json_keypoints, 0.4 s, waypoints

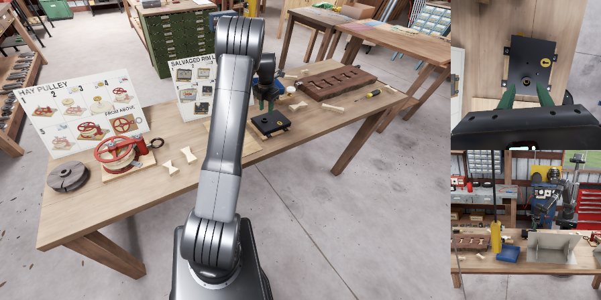R 634 -300 111, 0 -15 -99, -85 -53 8, 44. Base. Camera -89 -11 663, 66 -9 -74, -13 -99 0
{"arm": {"points": [634.4, -281.7, 230.0, 660.8, -283.2, 108.7, 607.0, -316.6, 114.0]}, "base": [0.0, 0.0, 0.000]}

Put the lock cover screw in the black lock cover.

{"arm": {"points": [622.8, -281.5, 240.7, 648.2, -271.3, 119.6, 622.2, -329.0, 126.0]}}
